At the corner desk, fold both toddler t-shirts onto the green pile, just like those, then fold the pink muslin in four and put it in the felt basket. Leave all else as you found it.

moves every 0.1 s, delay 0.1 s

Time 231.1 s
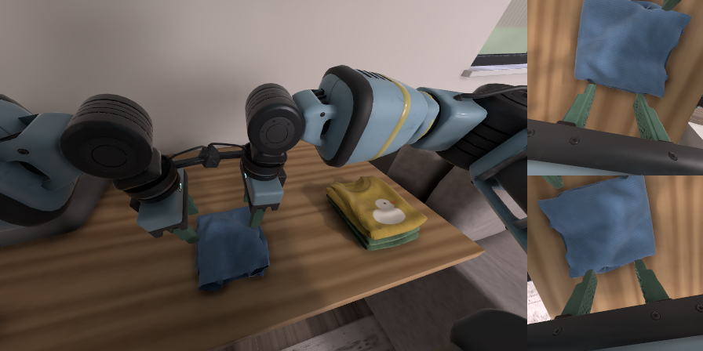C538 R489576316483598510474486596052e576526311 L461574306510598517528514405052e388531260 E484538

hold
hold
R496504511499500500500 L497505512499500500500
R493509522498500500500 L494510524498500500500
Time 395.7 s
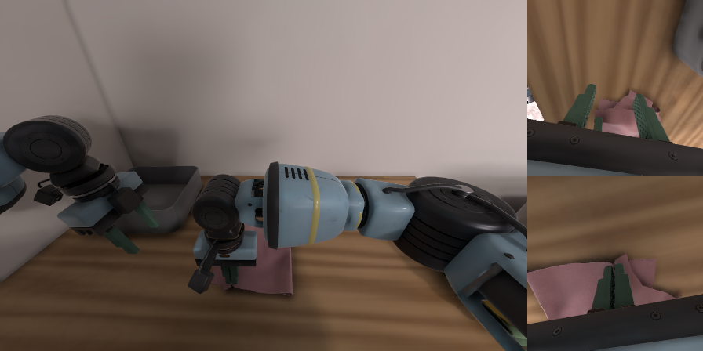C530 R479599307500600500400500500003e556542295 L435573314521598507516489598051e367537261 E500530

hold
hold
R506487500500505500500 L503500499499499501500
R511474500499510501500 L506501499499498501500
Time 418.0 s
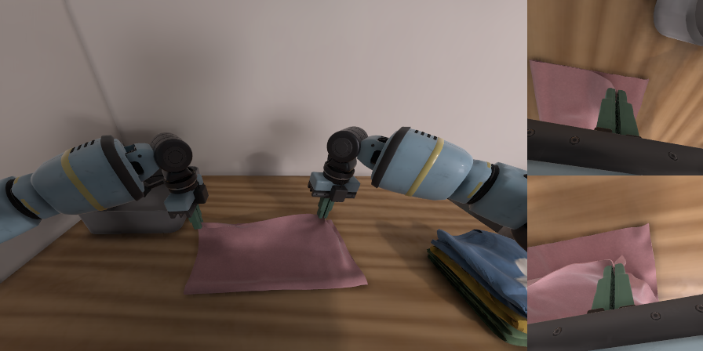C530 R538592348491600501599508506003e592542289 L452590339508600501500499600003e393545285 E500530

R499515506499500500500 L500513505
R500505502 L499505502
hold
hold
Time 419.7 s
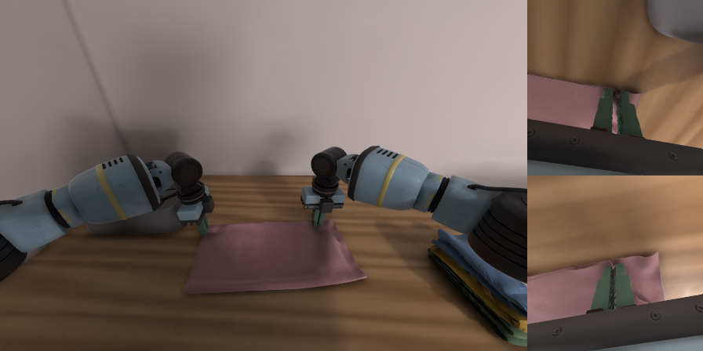C530 R538604353500600500600500506011e585545292 L453602344508600500498500600013e397549287 E500530

R504501501 L500500501
R505501501500500500509 L500500502
R507500500 L500500504
R507501500500500500508 L500500506
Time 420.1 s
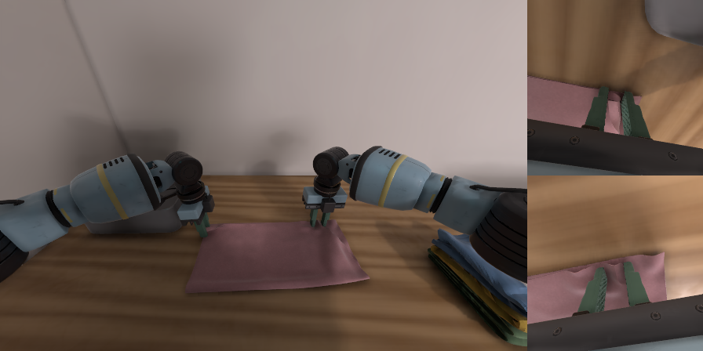C530 R540604354500600500600500506025e585545292 L453602345509600500498500600020e398549287 E500530

R506501501 L500500509
R505501501500500500508 L499500512
R505501500 L499500514
R504501500 L499500515
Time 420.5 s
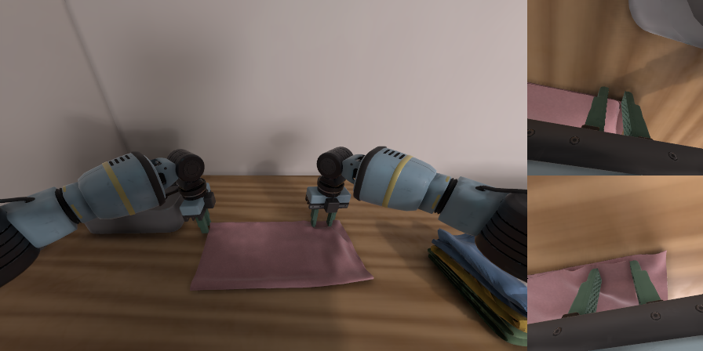C530 R542604354500600500600500506040e587545291 L453602349509600500498500600020e400549288 E500530

L499500514
R500500500 L500499511
R500497500 L500496509
R500493500500500500503 L500492507501500500503
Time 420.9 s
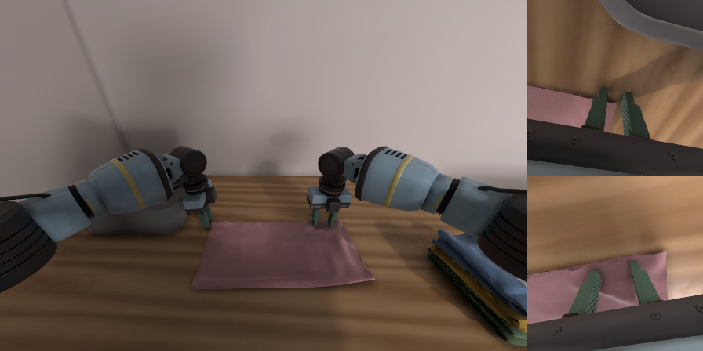C530 R543604354500600500600500506041e588545291 L453601355509600500498500600020e405549290 E500530

R500486500 L499486506
R499479500 L499480506e506487502
R499472500 L500476504e506484502
R500471500 L500476503
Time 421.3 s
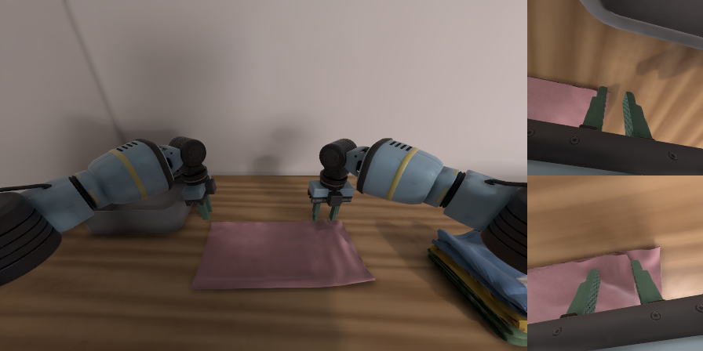C530 R543597354500600500600500505044e588543291 L453595357509600501498500600023e408546291 E500530

R500481500 L500485502
L500495501
hold
hold
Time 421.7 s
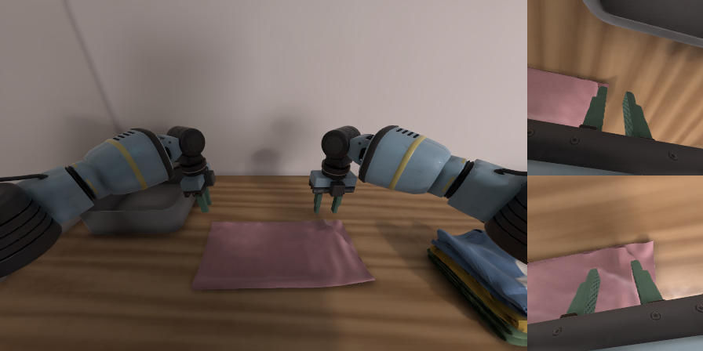C530 R543591354500600500600500505044e587539291 L453589358509600501498500600023e409543291 E500530

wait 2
R489506499 L501497500501505500504
R479512499500500500497 L503494499502511500506
R475514499e485505505 L503492499502514500500
R478512500500501501500e485502505 L503492499502514499503
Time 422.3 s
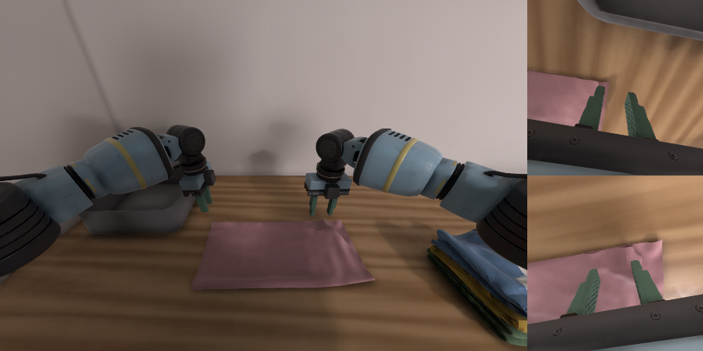C530 R538594354500600500600500506044e584541292 L453588358509600501506498600029e409542291 E500530

R482511500 L504492498502514499500
R486511500500501500496 L504492498503514499503
R490512499 L503493498503513500500
R493510500 L503492499502513499500
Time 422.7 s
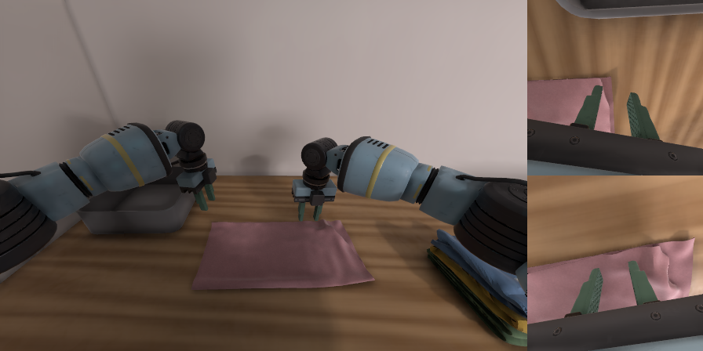C530 R530599353500600500600500504037e579542294 L455585357511599503527494596035e408541291 E500530

R497509500 L504492499502514499500
R499508500 L504492499502514499505
R500508500 L504493498502514500500
R500507500 L503493498502513500500
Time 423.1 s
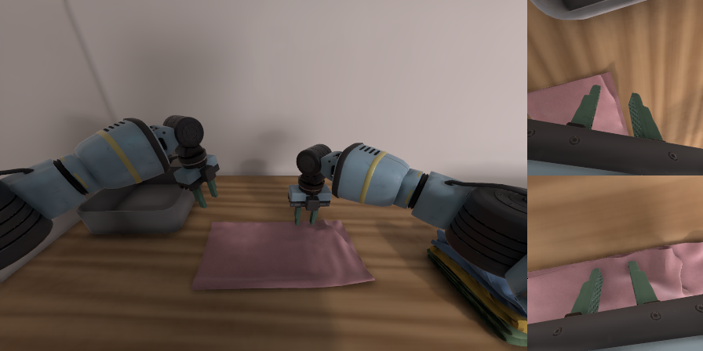C530 R529603353500600500600500504037e577545294 L456581357513599505546490588040e407540291 E500530

R500504500 L502496499
L501499500501502499500
hold
L500500500500500500500
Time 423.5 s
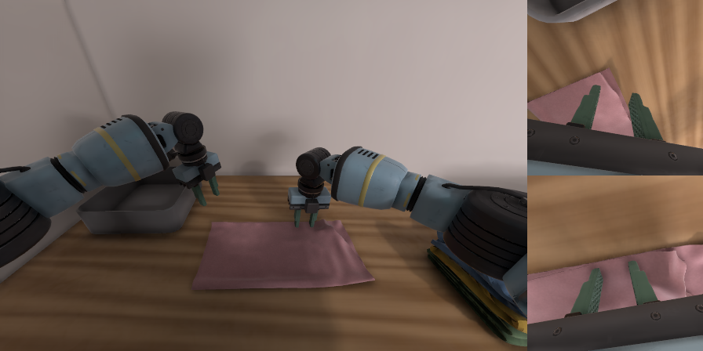C530 R528605353500600500600500504037e577546294 L457580356514599505556488582040e407540291 E500530

hold
R501501500 L500500500
R500502500
R500502500
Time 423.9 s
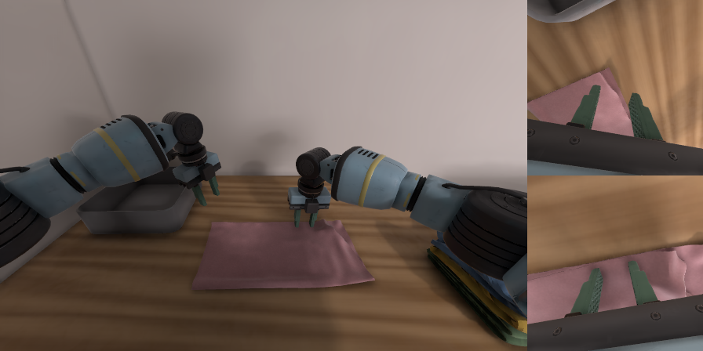C530 R529605353500600500600500504037e577546294 L457580356514599505556488582040e407540291 E500530

hold
hold
R498501500500501500490
R496501500500501500490
R495501500500500500490
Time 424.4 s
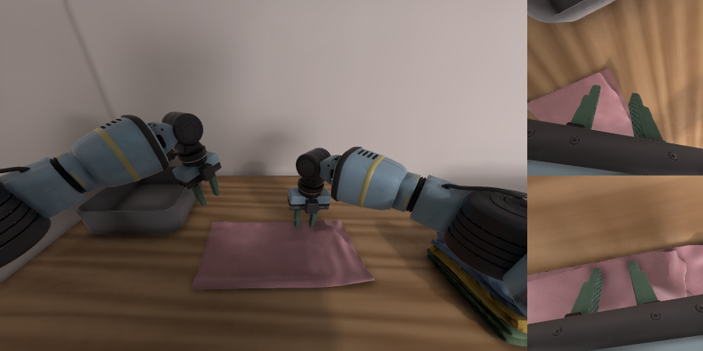C530 R528605353500600500600500504034e577546294 L457580356514599505556488582040e407540291 E500530

R495502500500500500490
R495502500500500500490
R496501500500500500493
R496501500
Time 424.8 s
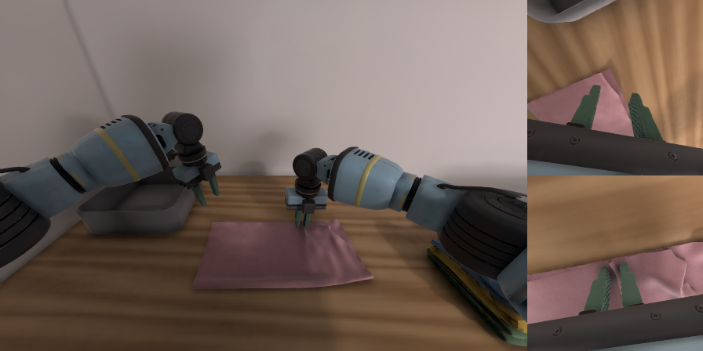C530 R526605354500600500600500503015e576546294 L457580356514599505556488582040e407540291 E500530

R497501500500499500497
R497501500
R498501500500500500504
hold
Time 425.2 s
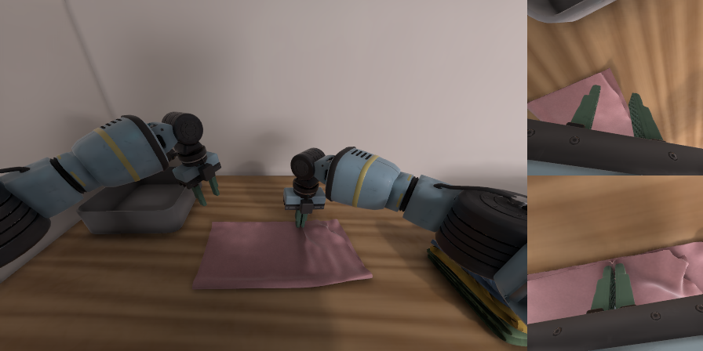C530 R525605353500600500600500504005e574546295 L457580356514599505556488582040e407540291 E500530

hold
R499501500499500501495
hold
R500501500500500500500
